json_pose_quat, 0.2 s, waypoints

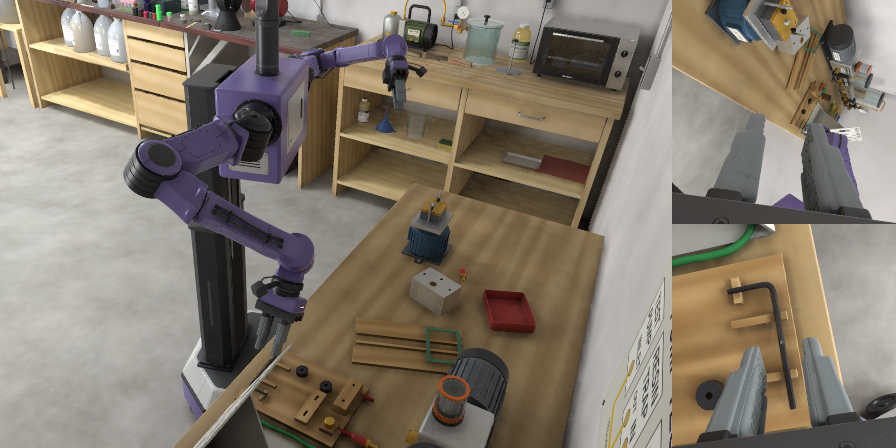R 211 -574 68, -16 -47 -87, -95 32 0, 30. L 402 238 359, 21 -79 -57, 15 -55 82, 30. Base. Camera 451 -1417 934, -11 84 -53, 98 17 6
{"right": {"position": [0.211, -0.574, 0.068], "rotation": [0.209, 0.561, -0.787, 0.152], "gripper": 0.030}, "left": {"position": [0.402, 0.238, 0.359], "rotation": [0.459, 0.879, 0.113, 0.059], "gripper": 0.030}, "base": [0.000, 0.000, 0.000]}

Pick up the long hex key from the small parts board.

{"right": {"position": [0.211, -0.574, 0.065], "rotation": [0.208, 0.563, -0.785, 0.152]}}
